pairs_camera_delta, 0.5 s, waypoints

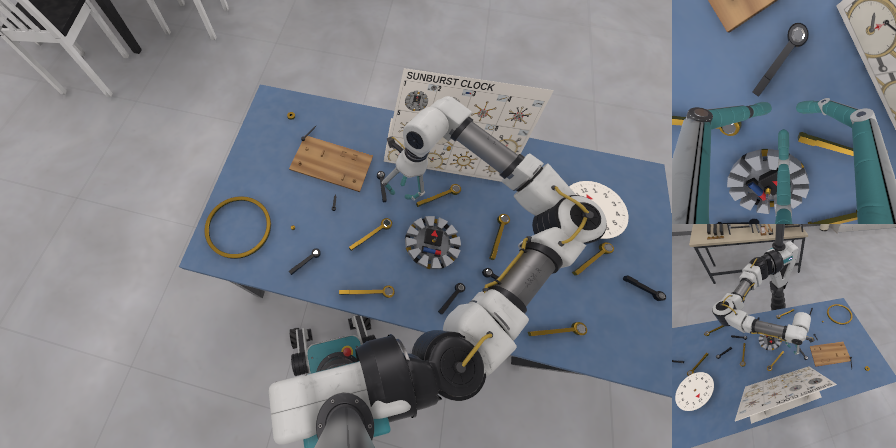R 207 -106 976, 1 37 93, 98 -20 7, 37, tips 0 -25 199, 22 12 199, -22 12 200. Base. Camera 1757, 0 -36 -93

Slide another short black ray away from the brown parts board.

position x=-50 y=-40 z=+28 rotation rx=+0.9 ry=+2.8 rz=+7.3 grip=-1 thumb thumb_x=+0 thumb_y=+1 thumb_z=+0 index index_x=+0 index_y=+0 index_z=+0 middle middle_x=+0 middle_y=+0 middle_z=+0 | base forward=+0 left=+0 turn_left=+0.0
